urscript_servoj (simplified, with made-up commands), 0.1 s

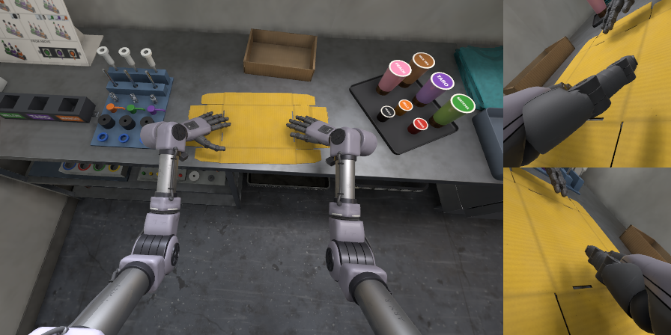R joints 24 2 80 34 -72 -46, 606 -183 842, 10 11 -99, 70 70 15, 28, tips 55 104 75, 30 143 97, 5 151 105, -20 145 98, -44 120 89. L joints 22 2 83 34 -73 -46, 596 188 843, 11 -10 -99, -70 70 -15, 69, tips 104 -65 62, 30 -143 97, 5 -153 102, -20 -145 98, -45 -124 83. Torso joints 483. Base. Head 3 69. Camera 216 3 1570, 36 2 -93, 6 -100 0
right: servoj([0.4219, 0.0264, 1.4012, 0.5888, -1.2543, -0.8085])
right: rq_move(180)
right: set_thumb([0.055, 0.104, 0.075])
right: set_index([0.030, 0.143, 0.097])
right: set_middle([0.005, 0.151, 0.105])
right: set_ring([-0.020, 0.145, 0.098])
right: set_little([-0.044, 0.120, 0.089])
left: servoj([0.3896, 0.0383, 1.4531, 0.5966, -1.2688, -0.8024])
left: rq_move(73)
left: set_thumb([0.104, -0.065, 0.062])
left: set_index([0.030, -0.143, 0.097])
left: set_middle([0.005, -0.153, 0.102])
left: set_ring([-0.020, -0.145, 0.098])
left: set_little([-0.045, -0.124, 0.083])
set_torso([0.483])
set_base([0.000, 0.000, 0.0000])
set_head([0.0568, 1.2000])

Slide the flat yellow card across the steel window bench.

right: servoj([0.4227, 0.0262, 1.4079, 0.5870, -1.2605, -0.8041])
right: set_index([0.030, 0.143, 0.098])
right: set_middle([0.005, 0.154, 0.101])
right: set_little([-0.044, 0.122, 0.085])
left: servoj([0.3901, 0.0383, 1.4621, 0.5949, -1.2763, -0.7971])
left: rq_move(72)
left: set_thumb([0.104, -0.065, 0.061])
left: set_middle([0.005, -0.153, 0.103])
left: set_ring([-0.020, -0.144, 0.098])
left: set_little([-0.045, -0.124, 0.084])
set_torso([0.475])
